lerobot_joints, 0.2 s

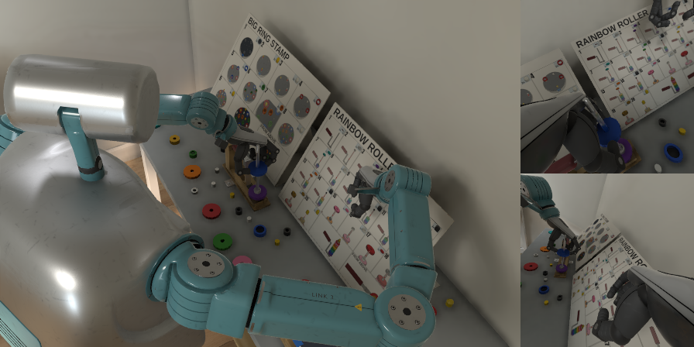R joints 81 60 -73 97 100 -57 1, 520 -230 1003, -18 26 -95, 82 57 0, 12, tips 17 28 106, 17 67 107, 6 43 74. L joints 63 33 -67 102 49 -60 50, 521 45 915, -11 -29 -95, -94 34 0, 27, tips 17 -19 106, 16 -75 108, 6 -45 63. Torso joints 310. Base. Camera -254 -628 1975, 53 45 -72, 66 -75 1
{"right_j1.pos": 80.6, "right_j2.pos": 60.2, "right_j3.pos": -72.6, "right_j4.pos": 96.8, "right_j5.pos": 99.7, "right_j6.pos": -56.6, "right_j7.pos": 1.4, "right_grip.pos": 13, "right_thumb_x.pos": 17.3, "right_thumb_y.pos": 27.7, "right_thumb_z.pos": 106.1, "right_index_x.pos": 17.4, "right_index_y.pos": 66.6, "right_index_z.pos": 107.5, "right_middle_x.pos": 6.3, "right_middle_y.pos": 43.3, "right_middle_z.pos": 74.5, "left_j1.pos": 63.3, "left_j2.pos": 32.7, "left_j3.pos": -67.0, "left_j4.pos": 101.7, "left_j5.pos": 49.1, "left_j6.pos": -60.1, "left_j7.pos": 50.0, "left_grip.pos": 28, "left_thumb_x.pos": 16.6, "left_thumb_y.pos": -18.8, "left_thumb_z.pos": 106.4, "left_index_x.pos": 16.2, "left_index_y.pos": -75.5, "left_index_z.pos": 107.6, "left_middle_x.pos": 6.2, "left_middle_y.pos": -45.3, "left_middle_z.pos": 62.7, "t1.pos": 310.2, "forward.pos": 0.0, "left.pos": 0.0, "turn_left.pos": 0.0}

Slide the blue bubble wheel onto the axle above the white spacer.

{"right_j1.pos": 80.6, "right_j2.pos": 60.2, "right_j3.pos": -72.6, "right_j4.pos": 96.7, "right_j5.pos": 99.7, "right_j6.pos": -56.6, "right_j7.pos": 1.4, "right_grip.pos": 13, "right_thumb_x.pos": 17.3, "right_thumb_y.pos": 27.6, "right_thumb_z.pos": 106.0, "right_index_x.pos": 17.3, "right_index_y.pos": 66.6, "right_index_z.pos": 107.4, "right_middle_x.pos": 6.5, "right_middle_y.pos": 43.4, "right_middle_z.pos": 74.2, "left_j1.pos": 59.5, "left_j2.pos": 31.9, "left_j3.pos": -69.1, "left_j4.pos": 97.8, "left_j5.pos": 45.5, "left_j6.pos": -54.5, "left_j7.pos": 49.2, "left_grip.pos": 12, "left_thumb_x.pos": 16.6, "left_thumb_y.pos": -22.8, "left_thumb_z.pos": 105.5, "left_index_x.pos": 16.6, "left_index_y.pos": -70.7, "left_index_z.pos": 106.6, "left_middle_x.pos": 6.2, "left_middle_y.pos": -45.4, "left_middle_z.pos": 62.8, "t1.pos": 310.0, "forward.pos": 0.0, "left.pos": 0.1, "turn_left.pos": 0.0}
